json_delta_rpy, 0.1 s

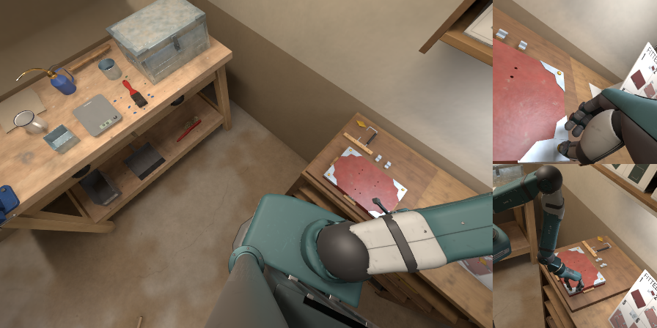R 310 -299 73, 3 -3 -100, 61 -79 4, 17, tips 15 31 124, 24 62 125, 6 63 125. Camera -10 197 907, 33 15 -93, 41 -91 0

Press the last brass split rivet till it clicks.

{}
